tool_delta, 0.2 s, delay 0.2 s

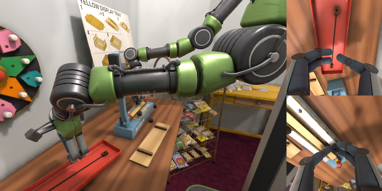R -24 297 715, -2 100 5, -56 -6 83, 14, tips 0 -15 145, 12 15 146, -12 16 146. L -196 304 317, -5 100 4, -75 -7 65, 9, tips 0 14 129, 12 -13 131, -12 -13 131. Base. Camera 382, 1 35 94, 100 -2 0

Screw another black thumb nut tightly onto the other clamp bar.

R503502499501494611486t500510497i500494498m500492497 L500500500500500500501t500501500i500500499m500501499
